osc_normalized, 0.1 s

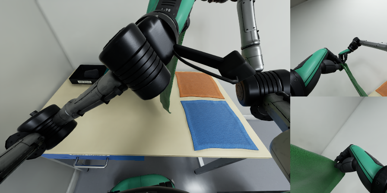R 644 -188 1253, 33 57 -75, 38 65 66, 0, tips 14 38 125, 21 54 127, 2 52 126, -13 48 122, -28 49 110. L 413 -140 1261, 76 -43 -49, -42 25 -87, 0, tips 14 -46 125, 23 -54 127, 2 -49 126, -12 -47 121, -28 -49 109. Base. Head -8 42. Camera 123 -12 1329, 67 -10 -73, -14 -99 1

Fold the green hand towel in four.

[0.000, 0.000, 0.000, 0.000, 0.000, 0.000, 1.00, 0.000, 0.000, 0.000, 0.000, 0.000, 0.000, 0.000, 0.000, 0.000, 0.000, 0.000, 0.000, 0.000, 0.000, 0.000, 0.000, 0.000, 0.000, 0.000, 0.000, 0.000, 0.99, 0.000, 0.000, 0.000, 0.000, 0.000, 0.000, 0.000, 0.000, 0.000, 0.000, 0.000, 0.000, 0.000, 0.000, 0.000, 0.000, 0.000, 0.000, 0.000, 0.000]
